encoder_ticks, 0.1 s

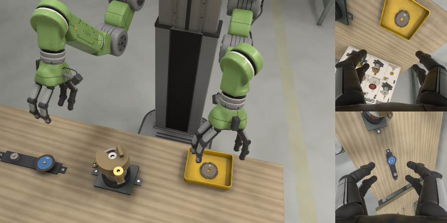R joints 9 -4 47 97 108 163 111, 526 -263 224, 38 -5 -92, 90 -21 38, 70, tips 18 -43 146, 18 43 147, -18 43 147, -18 -43 147. L joints 1 -21 67 83 128 137 63, 522 207 195, 38 1 -93, -41 90 -15, 109, tips 19 62 147, 18 -62 147, -18 -62 147, -18 62 147. Torso joints 785. Base. Camera 941 148 859, -61 -13 -78, -25 97 3
2146,2004,2586,3151,3273,3898,3314,70,18,-43,146,18,43,147,-18,43,147,-18,-43,147,2062,1814,2805,2998,3506,3604,2764,109,19,62,147,18,-62,147,-18,-62,147,-18,62,147,785,0,0,2048

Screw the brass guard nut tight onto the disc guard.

2160,1991,2601,3148,3265,3899,3295,71,18,-43,146,18,43,147,-18,43,147,-18,-44,147,2061,1815,2804,2997,3506,3604,2764,109,19,63,147,18,-63,147,-18,-62,147,-18,62,147,785,0,0,2048
